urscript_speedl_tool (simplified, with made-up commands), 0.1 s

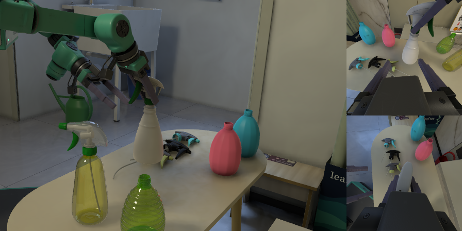R -49 290 1035, 39 84 38, 70 0 -71, 30. L -143 334 1120, 77 53 -36, -35 -12 -93, 80. Camera 533, 2 31 95, 100 -6 0

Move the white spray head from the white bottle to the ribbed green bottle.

right: speedl(in_tool([0.000, 0.000, 0.000, 0.00, 0.00, 0.00]), a=5)
right: rq_move(255)
left: speedl(in_tool([0.050, 0.040, 0.039, -0.22, 0.55, 0.29]), a=5)
left: rq_move(0)
